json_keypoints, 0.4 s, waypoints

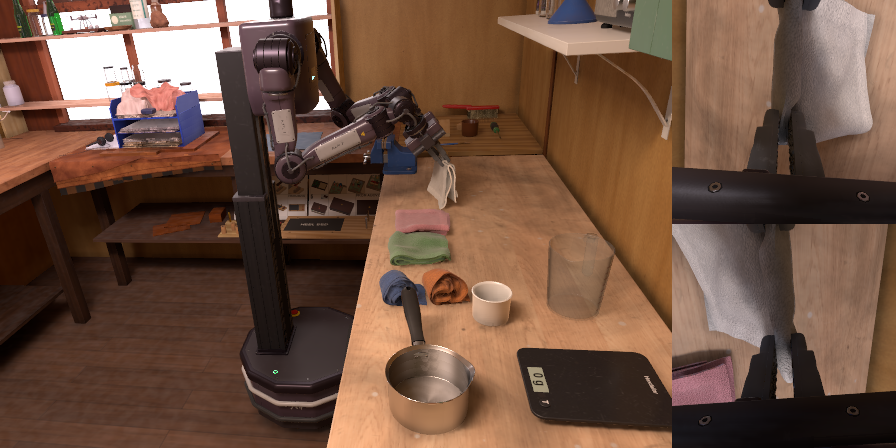R 530 -119 1038, 59 14 -80, 80 6 60, 11. L 523 -24 1037, 60 -14 -79, -80 -5 -60, 8. Base. Camera 406 -1594 1514, -13 90 -42, 99 11 -7
{"right": {"points": [459.0, -135.5, 1134.1, 517.2, -119.9, 1029.2, 541.8, -118.1, 1047.7]}, "left": {"points": [451.4, -6.4, 1131.2, 512.3, -24.4, 1028.4, 534.6, -23.1, 1045.2]}, "base": [0.0, 0.0, 0.000]}

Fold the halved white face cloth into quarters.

{"right": {"points": [454.1, -139.2, 1130.2, 519.8, -125.1, 1029.9, 540.6, -124.9, 1047.1]}, "left": {"points": [454.2, -10.6, 1125.9, 520.4, -29.0, 1026.8, 539.7, -29.0, 1042.8]}, "base": [0.0, -0.9, 0.000]}
